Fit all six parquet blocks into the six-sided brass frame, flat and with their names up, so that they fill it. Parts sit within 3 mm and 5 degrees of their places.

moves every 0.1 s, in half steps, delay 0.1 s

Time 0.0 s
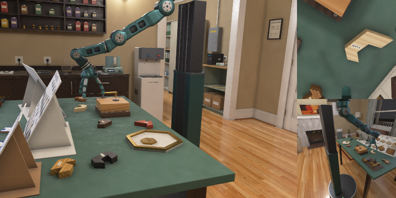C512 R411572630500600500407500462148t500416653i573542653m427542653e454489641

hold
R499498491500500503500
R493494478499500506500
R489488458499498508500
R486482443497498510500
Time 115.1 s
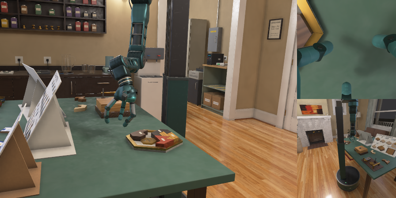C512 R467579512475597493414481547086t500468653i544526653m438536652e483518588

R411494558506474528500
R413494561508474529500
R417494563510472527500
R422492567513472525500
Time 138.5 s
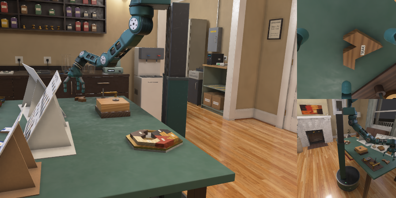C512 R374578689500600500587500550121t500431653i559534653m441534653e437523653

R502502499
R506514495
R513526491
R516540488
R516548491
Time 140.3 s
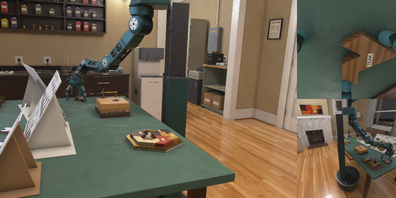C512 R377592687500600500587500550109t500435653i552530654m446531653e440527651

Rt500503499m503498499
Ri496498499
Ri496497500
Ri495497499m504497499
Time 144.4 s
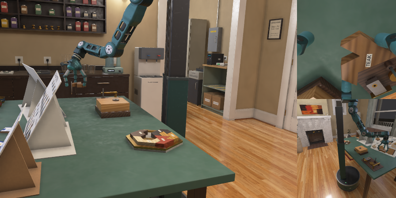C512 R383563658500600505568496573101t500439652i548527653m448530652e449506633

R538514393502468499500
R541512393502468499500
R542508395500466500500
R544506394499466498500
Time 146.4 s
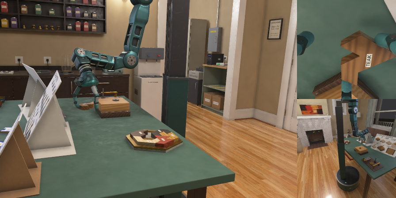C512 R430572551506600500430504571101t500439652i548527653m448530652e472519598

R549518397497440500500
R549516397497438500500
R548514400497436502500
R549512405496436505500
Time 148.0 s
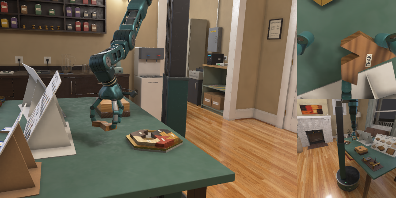C512 R463575495495600491455490411101t500439652i548527653m448530652e473493545

R523492491503434500500
R525492494503436500500
R526496498503436500500
R528498502506434501500
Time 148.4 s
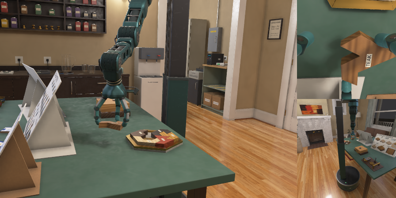C512 R467574494499600492494492401101t500439652i548527653m448530652e477491542

R531502505506434501500
R535504507506434501500
R539508513506436501500
R545508517506436501500
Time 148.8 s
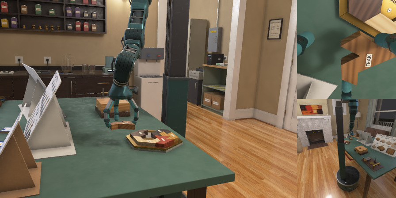C512 R474575495501600496540496409101t500439652i548527653m448530652e483493543

R549512523506434501500
R554512527504434502500
R559512536504434502500
R560510545502436503500
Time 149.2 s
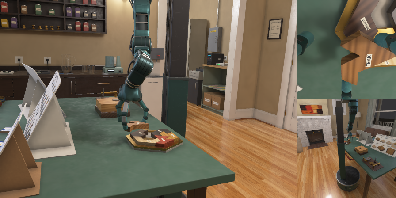C512 R484577500501600500577499436101t500439652i548527653m448530652e491501551

R555508551502440503500
R548504552500446503500
R536510546500458503500
R523518535501472502500
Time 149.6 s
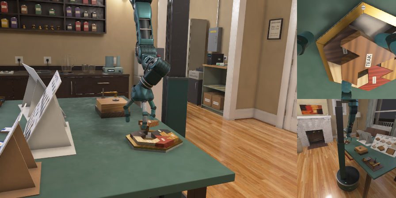C512 R495578510499600501596502473101t500439652i548527653m448530652e497511566

R512520516500484500500
R505518506
hold
R500504500
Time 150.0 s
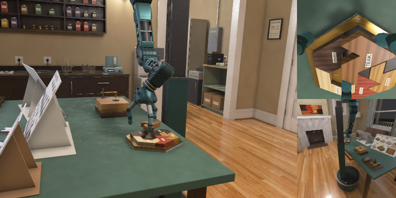C512 R497582514498600501599502483101t500439652i548527653m448530652e498514572

R500500500
hold
hold
R500506500
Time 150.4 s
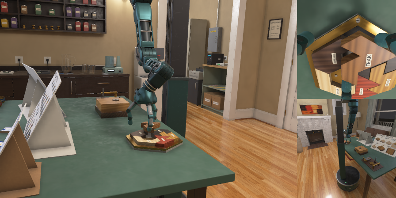C512 R497582514498600501598502483101t500439652i548527653m448530652e498514572

R500510500502500499500
R500510500
R500508500
R500508500
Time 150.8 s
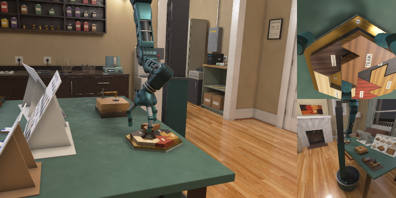C512 R497584514498600502598502483101t500439652i548527653m448530652e498513572

R500508500
hold
hold
hold
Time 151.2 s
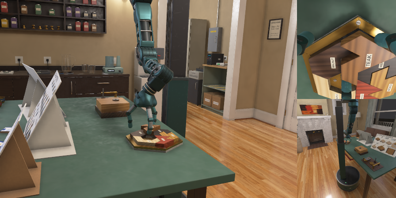C512 R497586514498600502598502483101t500439652i548527653m448530652e498513571

R500506500
R498512501
R500514500
R500512500
R500508500
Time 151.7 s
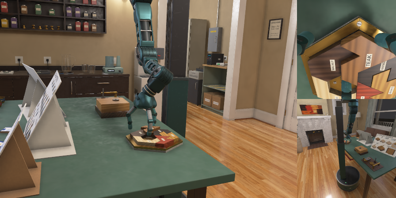C512 R497587514498600502598502483101t500439652i548527653m448530652e498513571

R500506500
hold
R500502500
hold
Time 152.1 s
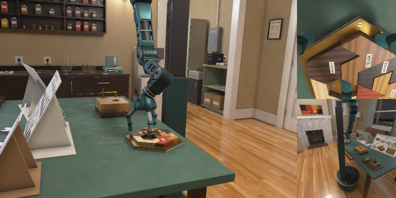C512 R497589513498600502598502483101t500439652i548527653m448530652e498513570

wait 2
Ri507504500m495503500
Ri508505499m494504499
Ri508505499m492504499
R500500500501500502500i504502500m497502500
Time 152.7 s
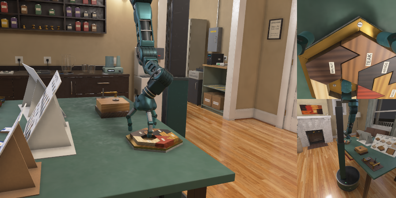C512 R497589513498600502598502483107t500439652i552530653m445532652e498513570

Ri499500500m501500501
R500500500
hold
Ri499499500
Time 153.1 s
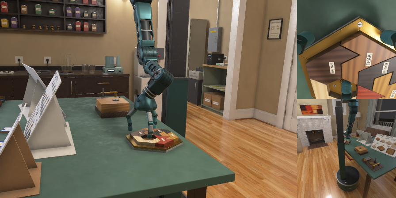C512 R497589513498600502598503483110t500439652i554531653m443533652e498512570

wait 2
R500482500t500492501i506503500m497502500
R500460500t500488501i511506500m492504500
R496440495t500484500i515508500m488507500
R493428488t500486500i514508499m487507500
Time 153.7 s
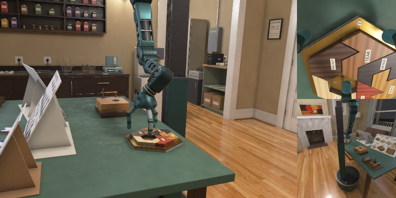C512 R497585513498600502598503483121t500432653i559534653m440535653e498513571

R486422468
R479422448t500495500i504502500
R475430439t500496499
R476440443t500498499
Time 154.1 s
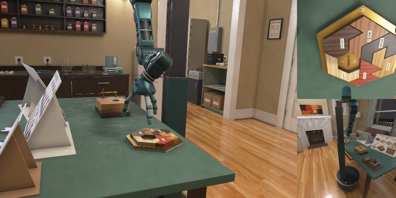C512 R494570508498600502598502483148t500417653i573542652m427542652e497511568

R480454455
R486466468
R494482485
Rt500500501
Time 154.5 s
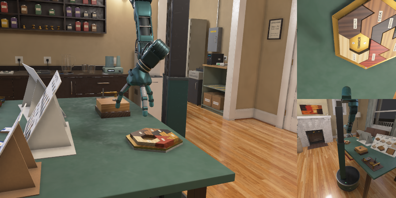C512 R490560498498600502598503483148t500415652i573542653m427542652e497506559

hold
hold
R500500500
hold
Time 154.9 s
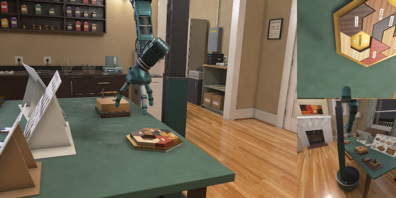C512 R490559497498600502598503483148t500415653i573542653m427542652e497506558

hold
hold
hold
hold
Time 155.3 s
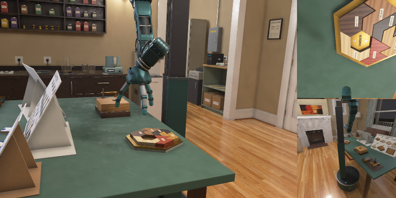C512 R490559497498600502598503483148t500415653i573542653m427542652e497506558

hold
hold
hold
hold
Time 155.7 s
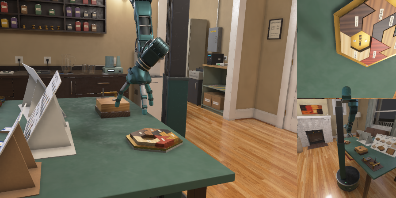C512 R490559497498600502598503483148t500415653i573542653m427542652e497506558

done
